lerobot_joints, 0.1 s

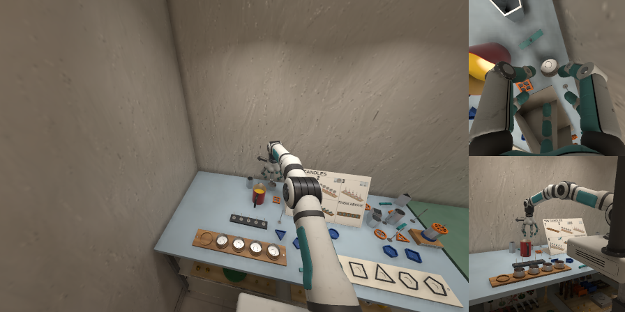R joints -10 66 41 -7 64 90, 826 103 985, 15 -8 -98, 21 -97 12, 70, tips 0 -43 147, 41 -13 146, 25 35 147, -25 34 147, -41 -13 147. Torso joints 748. Base. Camera 30 204 1709, 79 16 -59, 19 -98 0
{"j1.pos": -9.6, "j2.pos": 66.3, "j3.pos": 41.4, "j4.pos": -6.9, "j5.pos": 64.5, "j6.pos": 89.8, "grip.pos": 44, "thumb_x.pos": 0.0, "thumb_y.pos": -43.0, "thumb_z.pos": 146.8, "index_x.pos": 40.8, "index_y.pos": -13.4, "index_z.pos": 146.1, "middle_x.pos": 24.7, "middle_y.pos": 34.8, "middle_z.pos": 146.8, "ring_x.pos": -25.0, "ring_y.pos": 34.5, "ring_z.pos": 146.6, "little_x.pos": -40.7, "little_y.pos": -13.2, "little_z.pos": 146.9, "t1.pos": 747.7, "forward.pos": 0.0, "left.pos": 0.0, "turn_left.pos": 0.0}

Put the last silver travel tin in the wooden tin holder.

{"j1.pos": -8.5, "j2.pos": 73.1, "j3.pos": 33.7, "j4.pos": -7.3, "j5.pos": 63.3, "j6.pos": 89.0, "grip.pos": 44, "thumb_x.pos": 0.0, "thumb_y.pos": -43.0, "thumb_z.pos": 146.9, "index_x.pos": 41.1, "index_y.pos": -13.5, "index_z.pos": 146.2, "middle_x.pos": 24.7, "middle_y.pos": 35.2, "middle_z.pos": 146.6, "ring_x.pos": -24.6, "ring_y.pos": 34.8, "ring_z.pos": 146.4, "little_x.pos": -40.1, "little_y.pos": -13.3, "little_z.pos": 146.7, "t1.pos": 747.7, "forward.pos": 0.0, "left.pos": -0.1, "turn_left.pos": 0.0}
